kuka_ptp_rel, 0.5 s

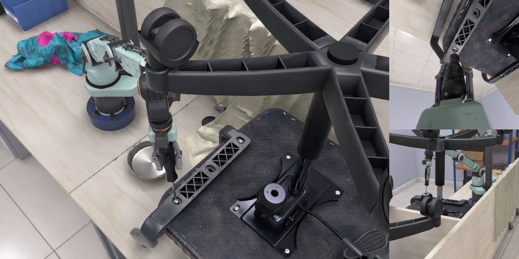R joints -31 49 -5 21 23 100 4, 460 237 1129, 17 9 -98, -2 100 8, 31. Camera 910 288 1828, -61 1 -79, 1 100 0

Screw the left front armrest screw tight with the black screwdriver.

PTP_REL {A1 -0.05, A2 -0.21, A3 0.25, A4 0.69, A5 0.57, A6 -0.48, A7 61.16}
GRIP(22.2)
